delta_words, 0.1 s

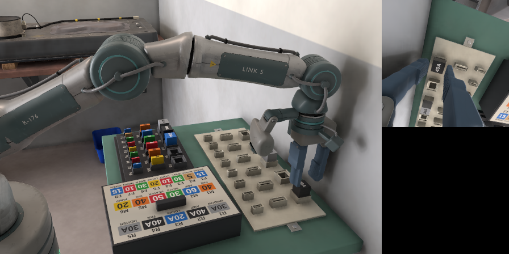R 248 467 641, 0 100 0, -96 0 -29, 37. Base. Camera 1336, 0 46 89, 100 0 0

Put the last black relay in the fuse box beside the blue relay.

R down 7 B500500500
